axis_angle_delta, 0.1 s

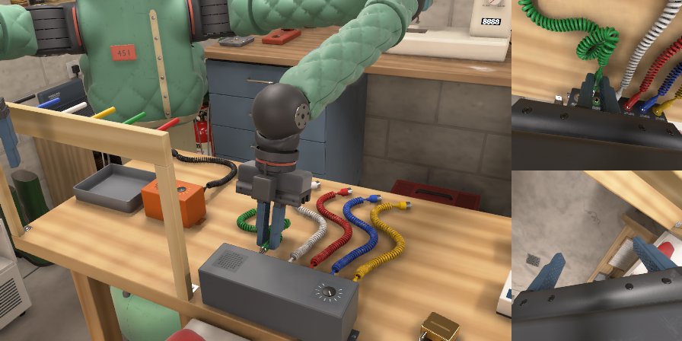R 843 -237 226, 0 0 -100, 0 100 0, 110. L 885 172 38, 20 -18 -96, 66 75 0, 12. Camera 1495 35 502, -86 17 -47, 22 97 -5

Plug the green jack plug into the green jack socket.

right position: 0.0 0.0 0.0
left position: 0.3 0.1 -0.2; rotation: 0.00 0.11 0.99 0.5; gripper: 0.0
